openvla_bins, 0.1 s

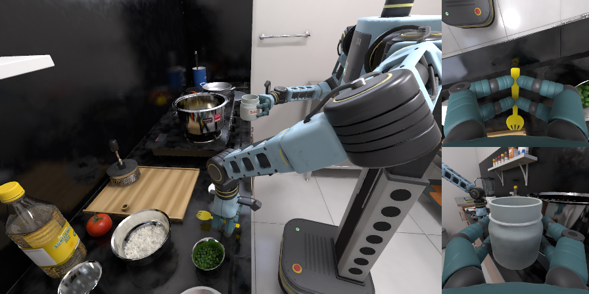R 126 -162 854, -72 40 -56, -69 -36 63, 71, tips 19 -43 130, 19 45 132, -19 45 131, -19 -43 131. L 22 231 599, 5 84 54, -37 51 -77, 2, tips 19 9 108, 19 -9 108, -19 -8 108, -19 8 108. Base. Camera 535, -5 -84 -54

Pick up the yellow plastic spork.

128 128 128 128 128 128 129 128 128 128 128 128 128 128 128 128 128 128 128 128 127 128 128 128 128 0 128 128 128 128 128 128 128 128 128 128 128 128 128 128 128
